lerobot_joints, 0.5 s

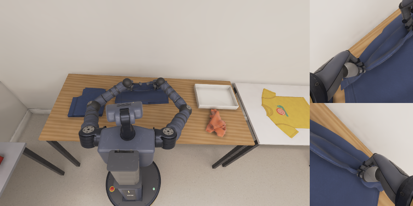R joints 68 33 -63 79 50 -67 32, 685 -174 27, 0 0 -100, 98 18 0, 0, tips 17 42 125, 21 53 126, 6 51 127, -13 47 122, -28 49 109. L joints 65 16 -59 85 31 -88 53, 645 44 48, 0 0 -100, -100 -1 0, 0, tips 16 -44 125, 22 -55 127, 2 -50 125, -13 -47 122, -27 -49 109. Torso joints 577. Base. Camera -324 -88 1152, 60 -6 -80, -1 -100 7
{"right_j1.pos": 67.8, "right_j2.pos": 33.3, "right_j3.pos": -63.4, "right_j4.pos": 79.5, "right_j5.pos": 50.1, "right_j6.pos": -67.5, "right_j7.pos": 31.9, "right_grip.pos": 0, "right_thumb_x.pos": 16.7, "right_thumb_y.pos": 41.7, "right_thumb_z.pos": 124.8, "right_index_x.pos": 21.3, "right_index_y.pos": 53.1, "right_index_z.pos": 126.3, "right_middle_x.pos": 5.7, "right_middle_y.pos": 50.8, "right_middle_z.pos": 126.6, "right_ring_x.pos": -13.0, "right_ring_y.pos": 46.9, "right_ring_z.pos": 122.0, "right_little_x.pos": -27.6, "right_little_y.pos": 49.0, "right_little_z.pos": 109.2, "left_j1.pos": 65.0, "left_j2.pos": 15.7, "left_j3.pos": -59.2, "left_j4.pos": 84.7, "left_j5.pos": 31.4, "left_j6.pos": -87.7, "left_j7.pos": 53.1, "left_grip.pos": 0, "left_thumb_x.pos": 16.2, "left_thumb_y.pos": -43.8, "left_thumb_z.pos": 125.4, "left_index_x.pos": 22.4, "left_index_y.pos": -55.0, "left_index_z.pos": 126.9, "left_middle_x.pos": 1.7, "left_middle_y.pos": -49.6, "left_middle_z.pos": 125.0, "left_ring_x.pos": -12.7, "left_ring_y.pos": -47.2, "left_ring_z.pos": 122.0, "left_little_x.pos": -27.2, "left_little_y.pos": -49.1, "left_little_z.pos": 109.4, "t1.pos": 576.5, "forward.pos": 0.0, "left.pos": 0.0, "turn_left.pos": 0.0}

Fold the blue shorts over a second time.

{"right_j1.pos": 70.0, "right_j2.pos": 32.2, "right_j3.pos": -62.6, "right_j4.pos": 77.6, "right_j5.pos": 51.4, "right_j6.pos": -69.0, "right_j7.pos": 30.5, "right_grip.pos": 0, "right_thumb_x.pos": 20.5, "right_thumb_y.pos": 80.7, "right_thumb_z.pos": 102.4, "right_index_x.pos": 18.9, "right_index_y.pos": 29.8, "right_index_z.pos": 115.1, "right_middle_x.pos": 4.6, "right_middle_y.pos": 37.1, "right_middle_z.pos": 119.4, "right_ring_x.pos": -12.9, "right_ring_y.pos": 47.2, "right_ring_z.pos": 121.5, "right_little_x.pos": -27.5, "right_little_y.pos": 49.7, "right_little_z.pos": 109.1, "left_j1.pos": 65.0, "left_j2.pos": 15.7, "left_j3.pos": -59.2, "left_j4.pos": 84.7, "left_j5.pos": 31.4, "left_j6.pos": -87.7, "left_j7.pos": 53.2, "left_grip.pos": 0, "left_thumb_x.pos": 20.5, "left_thumb_y.pos": -87.1, "left_thumb_z.pos": 101.3, "left_index_x.pos": 18.3, "left_index_y.pos": -28.1, "left_index_z.pos": 114.1, "left_middle_x.pos": 4.6, "left_middle_y.pos": -39.9, "left_middle_z.pos": 119.5, "left_ring_x.pos": -12.7, "left_ring_y.pos": -47.5, "left_ring_z.pos": 122.0, "left_little_x.pos": -27.1, "left_little_y.pos": -49.0, "left_little_z.pos": 109.4, "t1.pos": 576.6, "forward.pos": 0.1, "left.pos": 0.0, "turn_left.pos": 0.0}
